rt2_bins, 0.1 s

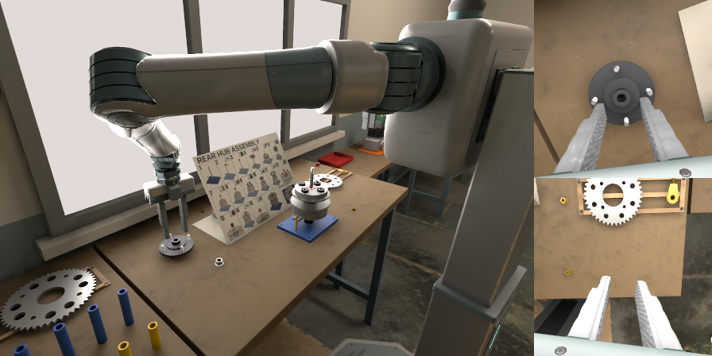R 435 -318 297, 0 0 -100, 0 -100 0, 33. L 530 485 78, 0 0 -100, -1 -100 0, 46. Base. Camera -228 752 579, 71 -58 -40, -63 -78 1

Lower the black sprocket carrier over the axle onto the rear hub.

0 128 128 128 128 128 128 188 130 128 121 128 128 128 164 128 128 128
